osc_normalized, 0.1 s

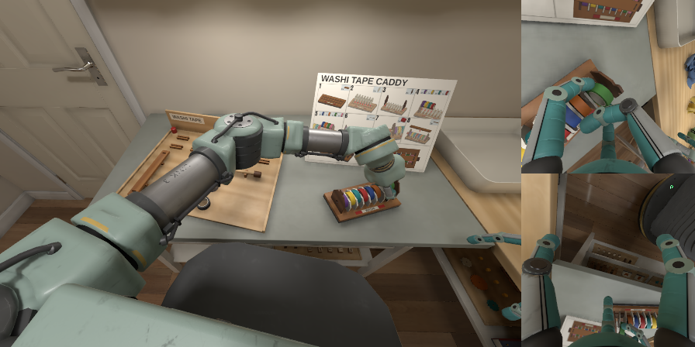R 303 -470 101, 0 0 -100, 0 100 0, 142, tips 0 -82 147, 71 41 147, -71 41 147. L 531 -288 84, 31 -57 -76, 35 -68 65, 44, tips 0 -29 102, 27 -15 148, -26 -14 147. Base. Head 12 50. Camera 101 11 548, 63 13 -76, 20 -98 0

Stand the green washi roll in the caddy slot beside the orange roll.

[0.000, 0.000, 0.000, 0.000, 0.000, 0.000, -1.00, 0.000, 0.000, 0.000, 0.000, 0.000, 0.000, 0.000, 0.000, 0.000, -0.005, 0.006, -0.017, -0.032, -0.013, 0.001, 0.59, 0.000, 0.000, 0.000, 0.000, 0.000, 0.000, 0.000, 0.000, 0.000, 0.000, 0.000, 0.000, 0.000, 0.000]
